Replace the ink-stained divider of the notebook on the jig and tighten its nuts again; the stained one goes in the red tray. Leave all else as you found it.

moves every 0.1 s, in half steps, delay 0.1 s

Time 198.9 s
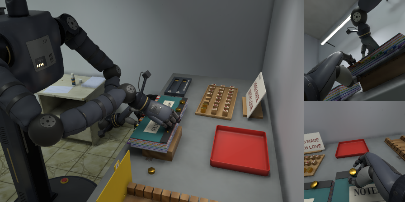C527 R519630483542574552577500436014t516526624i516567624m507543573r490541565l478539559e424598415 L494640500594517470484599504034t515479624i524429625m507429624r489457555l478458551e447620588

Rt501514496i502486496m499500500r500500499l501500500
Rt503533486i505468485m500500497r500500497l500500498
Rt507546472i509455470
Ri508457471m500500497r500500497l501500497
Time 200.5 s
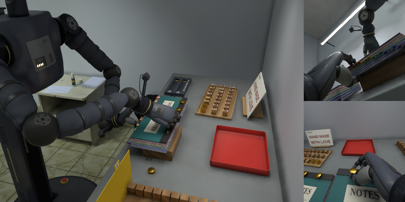C527 R519631483528574561591500459006t517534623i515566624m506544563r490541556l478541552e424592409 L495640500594517470484599504034t515479624i524429625m507429624r489457555l478458551e447620588

R503498497500470500500
R503498499500470500500
R502498501500470500500
R502498501502470501500
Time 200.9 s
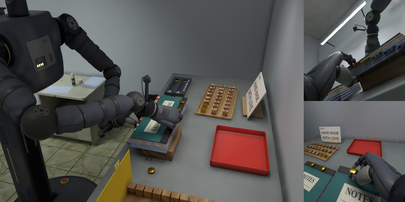C527 R519631483516575565597500476007t519533623i515566623m506545563r490543556l478542551e425586407 L495640500594517470484599504034t515479624i524429625m507429624r489457555l478458551e447620588

R502498501501472503500
R502496501499472502500
R502496501500472500500t501544473i510452470 Lm498520492
R502496501500476500500e505502510 Lt506454479
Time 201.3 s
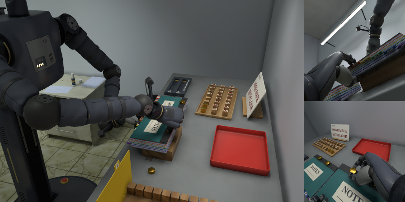C527 R520631483502575566600500496007t519533623i515565623m506545563r490543556l478542551e429579407 L495640500594517470484599504034t515478624i524429625m507429625r489457555l478458551e447620588

hold
Lt506453478
Li498523493
hold
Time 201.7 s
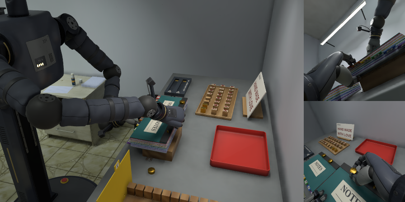C527 R519630483497575567600500504007t515534623i516566624m506545563r490543556l478542551e430579409 L495640500594517470484599505034t515478624i523429625m505429625r489457555l478458551e447620588

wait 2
Lm500520492
Lt505453479
Lt505454479
Li497522493
hold
Rt505540477i509453473
Rt502521492i504475491
Rt499500500i500499500
Rt500499500i500502500
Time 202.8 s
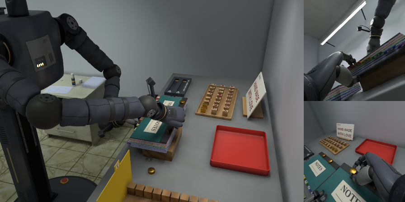C527 R520630483497575567600500504008t515532623i516565624m506545563r490543556l478542551e430579409 L494640500594517470484599505034t515479624i524429625m506429625r489457555l478458551e447620588

R499500502t500499499i500504500 Lt505453479
Rt500498499i500504500
hold
Ri499500500 Lt505454479
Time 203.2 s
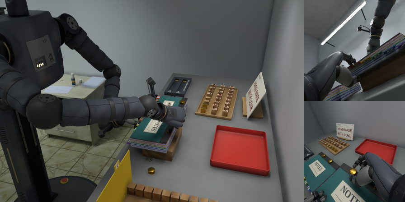C527 R520630483497575567600500504014t515528623i516571624m506545563r490543556l478542551e430579409 L494640500594517470484599505034t515479624i524429625m506429625r489457555l478458551e447620588

Rt500498500i500498500m500500501
Rt500494501i500499500m500499505r500499502l500499501
Ri500503501m500498510r500498506l500498505 Lt505453479
R499498502495508503500t500496501i500502501m500500508r500498507l501498506
R497498503483520507500m500500506e515456500
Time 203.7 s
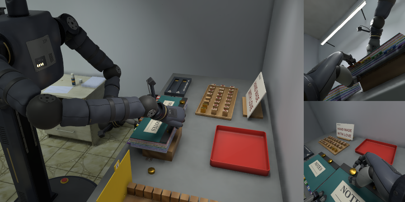C527 R520631483497575566600501503019t515523624i515571625m506543570r490541559l478540554e430579409 L494640500594517470484599505034t515479624i524429625m506429625r489457555l478458551e447620588

R496494505476526509500e518456508 Lt505454479
R498494506476528509500r500500502l500500502
R499496504476530509500m500500501r500499503l500499503
R500496506464540514500t500502500i500498500 Lt505453479
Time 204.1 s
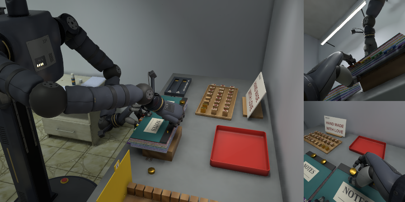C527 R520630483504586551598507481020t515523624i516571625m506544573r490540564l478539558e434570411 L494640500594517470484599505034t515479624i524429625m506429625r489457555l478458551e447620588

R501494511450556520500t501508499i501492499m500500499r499500500l501500500
R502494513440566523500t500501500i500498500m500500501r500500501l501500500
R505494512438570523500t500507499i500493499m500500499r500501499l500500499e556484658
R501494511450554518500t500497501i499498501m500500501r500500501l500500501e531514635
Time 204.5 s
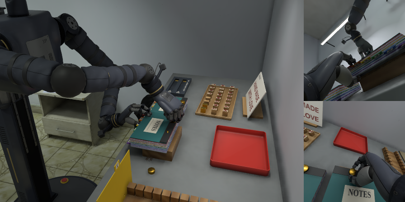C527 R520630483505598517582506443014t515526624i516567625m506544574r490540565l479539559e442564426 L494640500594517470484599505034t515479624i524429625m506429625r489457555l478458551e447620588

R496496507476528511500e509524572 Lt505454479
Rt500498500i499502500e500520521
R496502499499498502500t501508499i501493498m500500499r500500499l500500499
R497500501500476500500t501516497i502486496m500500497r500500497l501500497e495516475 Lt505453479
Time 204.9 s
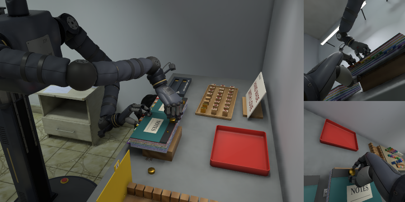C527 R520629484500600500570501428015t515525624i515566625m506544574r490540566l479539560e446568444 L494640500594517470484599505034t515479624i524429625m506429624r489457555l478458551e447620587

R499500502500442500500t501519496i502483495
R500500500500412500500m500500497r500500497l501501497 Li497523493
R498500499500396500500i503483494m500500497r500500497l501500497 Lt505454479
R497500501500396500500m500500497
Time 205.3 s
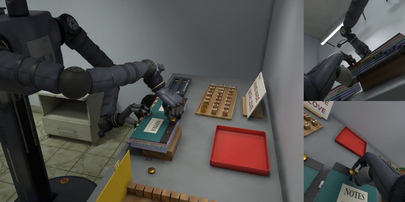C527 R520629484499600499598501478009t516529624i515563625m506544570r490540562l479540556e442570429 L494640500594517470484599505034t515479624i523429625m506429625r489457555l478458551e447620588

R497500501503406499500m500500497r500500497l500500498 Lt505453479
R497500501502414501500m500500497r500501497l500500498 Lt505453478
R497500501502420501500
R500500500502424501500m500500497r500501498l500501498
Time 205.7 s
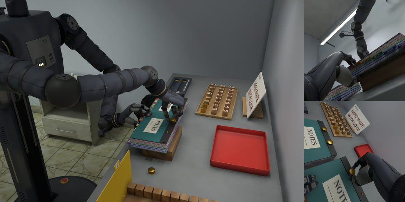C527 R520629484499600499593501536009t516529624i516563625m507544567r490540559l479540553e439570421 L494640500594517470484599505034t515479624i523429625m506429625r489457555l478458551e447620588

R500500500502426501500
R500500500502428501500 Li498523492
R498500499500432500500m500501498r500501498l500501499
R498500499501444498500
